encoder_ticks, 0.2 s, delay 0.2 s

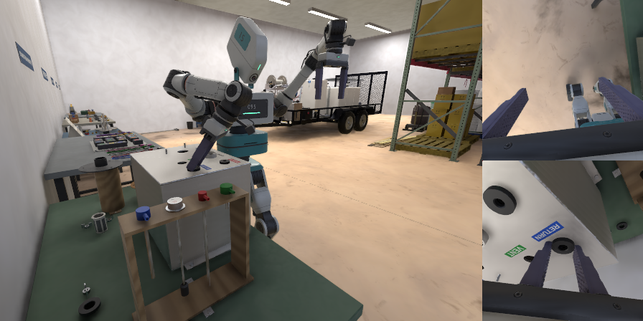R joints 117 33 -128 66 -77 111 -29, 481 -407 312, -35 -45 -82, 77 -64 2, 39. L joints 150 24 -130 72 -39 102 -147, 452 210 510, 1 0 -100, 0 -100 0, 128. Torso joints 323. Base. Camera 1153 -591 522, -85 45 -28, 47 88 -2
3383,2421,596,2800,1172,3315,1724,39,3755,2326,572,2864,1605,3207,377,128,323,0,0,2048

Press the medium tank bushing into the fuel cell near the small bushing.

3380,2431,597,2807,1179,3306,1721,0,3752,2320,573,2852,1607,3212,374,128,321,0,0,2048
